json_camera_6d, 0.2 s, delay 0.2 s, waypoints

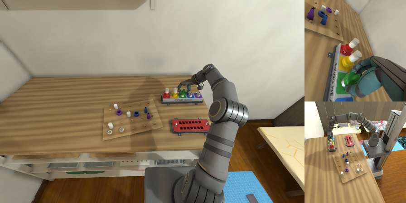R 211 -62 769, 0 70 71, -84 -39 38, 26, tips 12 20 104, 21 58 105, 5 59 105. Base. Camera 583, 0 -70 -72
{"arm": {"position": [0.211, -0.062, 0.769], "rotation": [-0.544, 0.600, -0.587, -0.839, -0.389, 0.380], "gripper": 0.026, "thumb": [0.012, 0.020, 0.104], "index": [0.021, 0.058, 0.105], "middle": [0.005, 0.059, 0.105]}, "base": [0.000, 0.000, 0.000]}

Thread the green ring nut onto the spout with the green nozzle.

{"arm": {"position": [0.211, -0.057, 0.775], "rotation": [-0.546, 0.598, -0.587, -0.838, -0.391, 0.381], "gripper": 0.011, "thumb": [0.015, 0.043, 0.097], "index": [0.018, 0.045, 0.102], "middle": [0.004, 0.048, 0.101]}, "base": [0.000, 0.000, 0.000]}
